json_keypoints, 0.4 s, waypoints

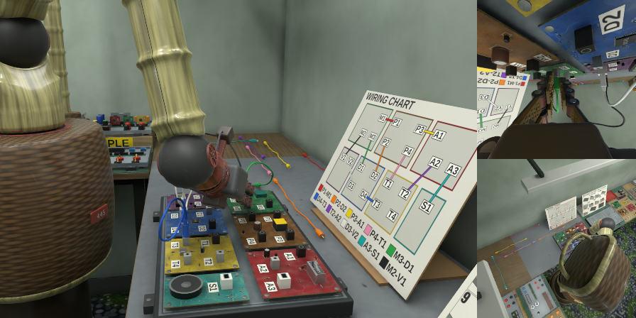R 519 45 873, 8 86 -50, -100 9 0, 10. Base. Camera 711 -701 1160, -25 93 -26, 96 26 1
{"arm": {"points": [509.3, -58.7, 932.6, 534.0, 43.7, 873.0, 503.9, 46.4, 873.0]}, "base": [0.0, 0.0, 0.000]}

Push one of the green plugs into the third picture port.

{"arm": {"points": [509.4, -57.5, 925.5, 529.7, 44.5, 864.7, 509.1, 46.4, 864.6]}, "base": [0.1, 0.0, 0.000]}
